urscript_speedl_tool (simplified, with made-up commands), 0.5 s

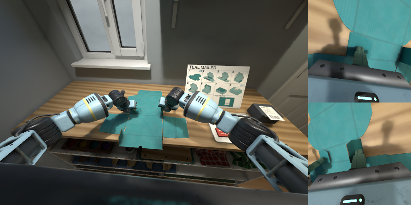R 68 510 485, -18 88 43, 97 24 -8, 0. L -144 542 501, 27 88 39, 96 -25 -9, 0. Base. Head 5 43. Camera 565, 0 68 73, 100 0 0

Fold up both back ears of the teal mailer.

right: speedl(in_tool([-0.031, -0.036, 0.070, 0.00, 0.00, 0.00]), a=5)
right: rq_move(255)
left: speedl(in_tool([0.000, 0.000, 0.000, 0.00, 0.00, 0.00]), a=5)
left: rq_move(254)
set_base([0.000, 0.000, 0.000])
set_head([0.00, 0.00])
